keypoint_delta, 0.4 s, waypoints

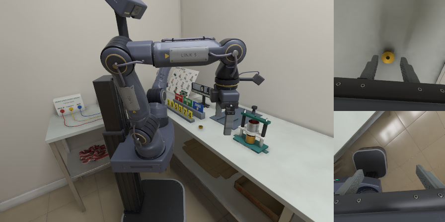R 171 274 462, 0 100 0, -7 0 -100, 110. L -75 549 1559, 0 100 0, 86 0 50, 46. Base. Camera 588, -3 43 90, 100 6 0

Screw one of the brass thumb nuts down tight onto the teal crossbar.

R500500500500500499500500499 L498524498500500499500500501 B500501500
